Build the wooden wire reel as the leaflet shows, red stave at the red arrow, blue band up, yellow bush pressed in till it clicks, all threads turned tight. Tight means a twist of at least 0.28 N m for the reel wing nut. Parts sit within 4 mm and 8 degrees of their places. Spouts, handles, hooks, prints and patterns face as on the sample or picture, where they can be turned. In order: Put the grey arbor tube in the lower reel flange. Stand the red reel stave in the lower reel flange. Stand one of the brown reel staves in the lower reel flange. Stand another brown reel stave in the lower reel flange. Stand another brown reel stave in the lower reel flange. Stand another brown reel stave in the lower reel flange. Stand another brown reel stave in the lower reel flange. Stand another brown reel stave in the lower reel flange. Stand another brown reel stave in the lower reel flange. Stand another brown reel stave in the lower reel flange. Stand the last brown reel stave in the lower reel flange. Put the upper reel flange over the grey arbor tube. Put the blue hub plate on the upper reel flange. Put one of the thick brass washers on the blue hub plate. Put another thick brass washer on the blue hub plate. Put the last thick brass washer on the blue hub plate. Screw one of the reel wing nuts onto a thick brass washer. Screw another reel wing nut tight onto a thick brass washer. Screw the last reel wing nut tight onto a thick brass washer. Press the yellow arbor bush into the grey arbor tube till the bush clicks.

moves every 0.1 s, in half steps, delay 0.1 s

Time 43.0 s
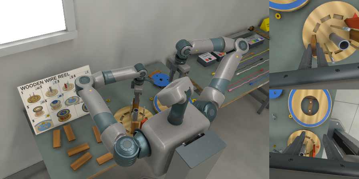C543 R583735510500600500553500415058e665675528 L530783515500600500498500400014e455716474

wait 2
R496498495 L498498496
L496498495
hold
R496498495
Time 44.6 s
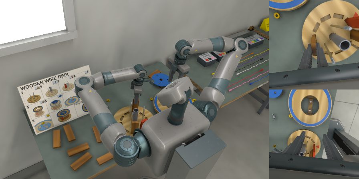C543 R583735509500600500553500415058e665674528 L529785514500600500498500400014e454717474

L500512497
L500508497
hold
L500500497
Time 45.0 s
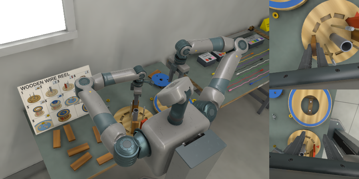C543 R583735509500600500553500415058e665674528 L529787514500600500498500400014e454718474

hold
hold
R500498497 L500500497500500500510
L500500497500500500508
hold
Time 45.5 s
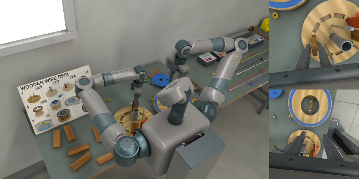C543 R583735509500600500553500415058e665674528 L529788515500600500498500400023e454719474

hold
L500490497
L500480497
L497456498
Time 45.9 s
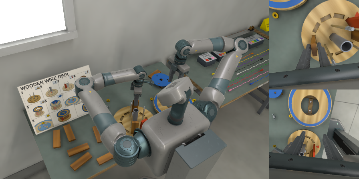C543 R583735509500600500553500415058e665674528 L529787514500600500498500400022e454719474

L495428497
L475410494500488500500
L440408492500470500500e457444464
L399432487500450500500e430454443
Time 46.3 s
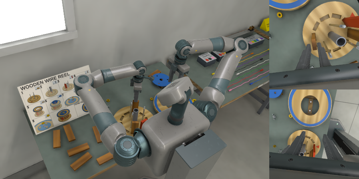C543 R583735509500600500553500415058e665674528 L527777514500600500501500400022e454713473

L368472485500436500500
L350510479500426500500
L345532473500422500500
L345540466500420500500
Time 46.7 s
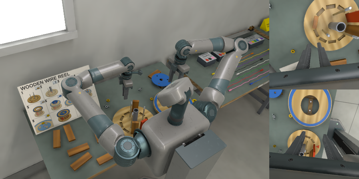C543 R582735509500600500553500415058e665675528 L507772512500600500535500406022e441708462

L347540460500420500500
L348542451499418502500e413522394
L349542444499418502500
L352542436499418502540
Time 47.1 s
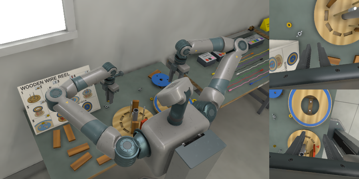C543 R583735509500600500553500415058e665675528 L482779506500600500573500431022e425713446

L355542431500418500540
L360542425500418500520
L362542419499418502500e443524369
L367542411499418502500e452522368
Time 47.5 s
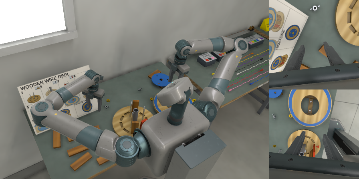C543 R582735509500600500553500415058e665675528 L459786495501600500596500470063e414717426

L371542406499420502500e461520369
L375540399500420500500e466522361
L378540396500422500500e474524361
L393546402499430502500e481524378
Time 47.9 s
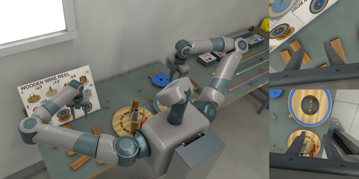C543 R582735509500600500553500415058e665675528 L438793480500600500599500515063e407720404

L415558420499442502500e491526405
L442562444499460502500
L469556468
L488540486
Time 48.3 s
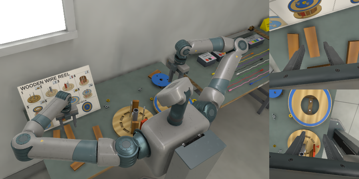C543 R582735509500600500553500415058e665675528 L425802467500600500589500545063e405725386

hold
hold
hold
hold
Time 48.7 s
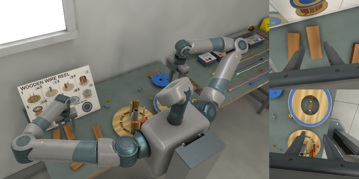C543 R582735509500600500553500415058e665675528 L424806466500600500588500547063e405727384

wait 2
L502498501
L503498502
hold
L503498500
hold
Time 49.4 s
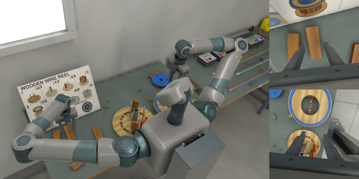C543 R582735509500600500553500415058e665675528 L424806467500600500589500546063e405727385

hold
L501514498
L501530498
L502542497
L502544497
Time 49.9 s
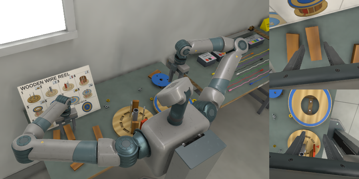C543 R582735509500600500553500415058e665675528 L424809467500600500589500546063e405728385

L502532497
L501516498
hold
L501500498500500500466
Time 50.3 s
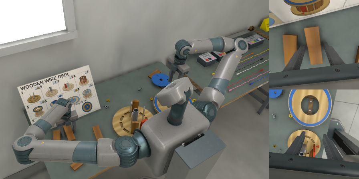C543 R582735509500600500553500415058e665675528 L424814467500600500589500546063e405730385

hold
hold
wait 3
R491502496497504500500 L503486500
R477508494493512503500 L504472501503502500500
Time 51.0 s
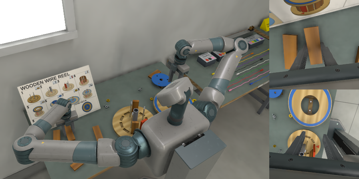C543 R582735509500600500553500415058e665675528 L424814467500600500589500546041e405730385

R450518491488524506500 L520448507507510497500
R423528487480534510500e451492524 L542430513513522495500e498472489
R394536483474548513500e432492533 L580424525525542489500
R372544480466556513500e418496540 L615426538536560484500
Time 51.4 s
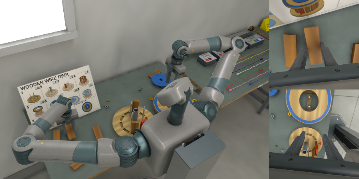C543 R576738508498600495544496410058e660674530 L427808468501600503591498542041e405728384

R357548477462564512500e407502544 L641432544544572482500
R349550478459566513500e404510545 L653434547552578483500
R346550479457568511500e403518546 L657434548555580485500
R345550480456566510477e404526545 L657432548558578487500
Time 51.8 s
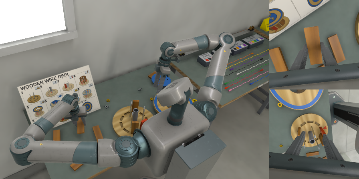C543 R554745505488597477514479403058e646673536 L446797474513597522599485506041e405726381

R345550480454566509500e403534544 L657430548561576490500
R345550480453564508500e404542542 L656430547562574492500
R345548480451564507500e402550541 L645436542559568493500
R349546481450562504500e403556536 L628442534552558495500
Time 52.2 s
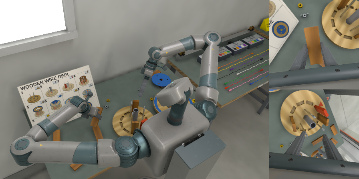C543 R530753501473588461482456412049e630677543 L471787483532585542591486460041e405728382

R361542485453556504500e411558532 L597456525542544496500
R380536486459548503500 L569468517531530498500
R409526489469536502500 L540480509
R439518493479526502500
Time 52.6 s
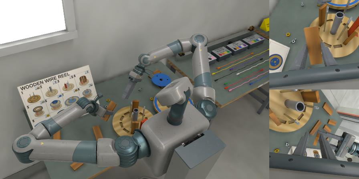C543 R507761498459576450458436436035e615685548 L488779488546573551576498435041e405730386

R466508496
R487502498493508503500
hold
hold
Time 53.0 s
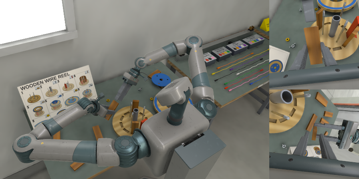C543 R499763497453571448452430447035e610689549 L490778488548571552574500432041e405730387

hold
hold
R501498498
R503498500
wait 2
R499506494
R491514489502498501500
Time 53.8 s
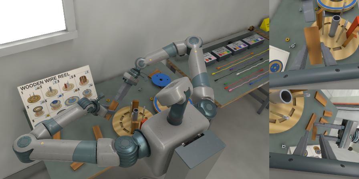C543 R499763498452571448452429448035e611689549 L490778488548571552574500432041e405731387

R482526480
R477532474
R479532475
R482526477500500500500
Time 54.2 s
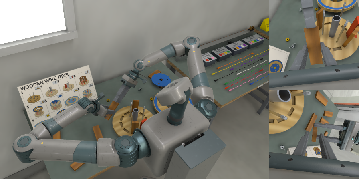C543 R496767495452571448452429448035e607690549 L490778488548571552574500432041e405730387

R492516484
R497508490
hold
R501500498500500500465
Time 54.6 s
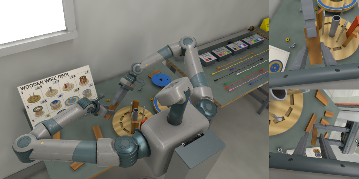C543 R494770492452571448452429448035e602691549 L490778488548571552574500432041e405730387

R503498500
hold
hold
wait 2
L501498498500500500517
